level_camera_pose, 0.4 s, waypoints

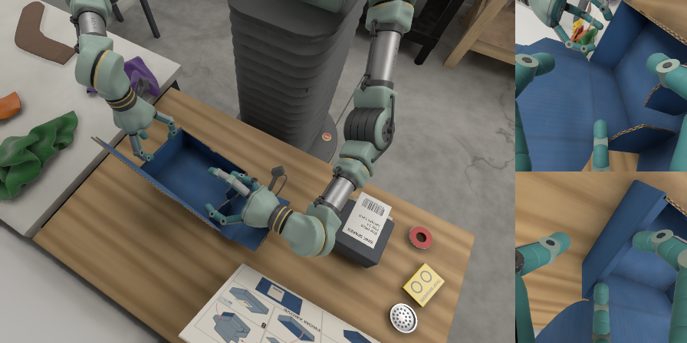R -278 642 388, 11 99 -8, 80 -14 -58, 69, tips 0 -43 147, 38 21 145, -36 21 145. L -95 621 257, -83 15 54, 53 52 67, 100, tips 0 57 146, 50 -29 147, -51 -30 147. Base. Camera 731, -1 90 43, 100 1 0
R430661347511599492580486442069t500500500i500500500m500500500 L476655314417515554553552567100t500500500i500500500m500500500 B500500500

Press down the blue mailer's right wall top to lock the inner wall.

R430666347509599494580490441071i499500503m498500503 L477652314419516556556547568078t500489500i491505500m511507499
